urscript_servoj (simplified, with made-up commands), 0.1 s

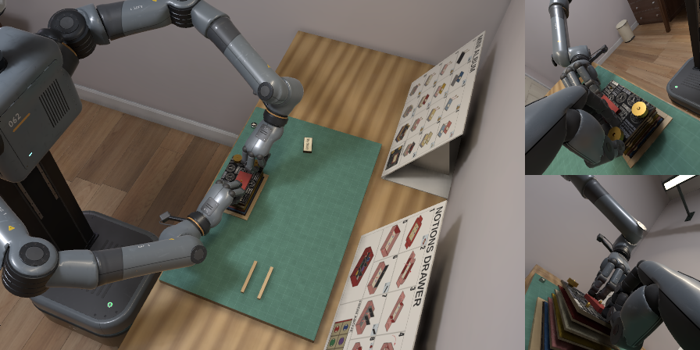R joints 71 41 -93 77 -129 -34 -149, 571 111 90, 27 76 -59, 20 55 81, 0, tips 23 44 80, 23 37 118, 6 44 75, -13 41 66. L joints 78 64 -83 79 135 -71 -85, 587 217 96, 1 0 -100, 25 97 0, 17, tips 17 -30 123, 25 -64 125, 6 -63 123, -14 -43 56. Torso joints 637. Base. Camera 921 -566 1205, -22 54 -81, 93 38 0
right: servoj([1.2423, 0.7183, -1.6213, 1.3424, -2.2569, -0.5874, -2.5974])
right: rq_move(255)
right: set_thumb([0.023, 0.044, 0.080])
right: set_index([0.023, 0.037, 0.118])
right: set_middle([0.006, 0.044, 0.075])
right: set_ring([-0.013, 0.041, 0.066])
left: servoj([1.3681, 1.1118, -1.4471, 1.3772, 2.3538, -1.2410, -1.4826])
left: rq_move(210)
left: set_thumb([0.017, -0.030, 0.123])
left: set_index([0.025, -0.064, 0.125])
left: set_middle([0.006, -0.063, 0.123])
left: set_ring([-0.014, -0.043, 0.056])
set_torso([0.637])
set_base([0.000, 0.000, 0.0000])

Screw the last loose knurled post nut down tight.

right: servoj([1.2361, 0.6978, -1.6155, 1.3263, -2.2550, -0.5842, -2.6042])
right: rq_move(254)
right: set_thumb([0.023, 0.045, 0.080])
right: set_index([0.024, 0.047, 0.123])
left: servoj([1.3851, 0.9201, -1.4255, 1.1409, 2.2999, -1.5816, -1.8720])
left: rq_move(251)
left: set_thumb([0.019, -0.043, 0.119])
left: set_index([0.024, -0.056, 0.122])
left: set_middle([0.006, -0.060, 0.123])
left: set_ring([-0.013, -0.043, 0.056])
set_base([0.000, 0.000, -0.0001])
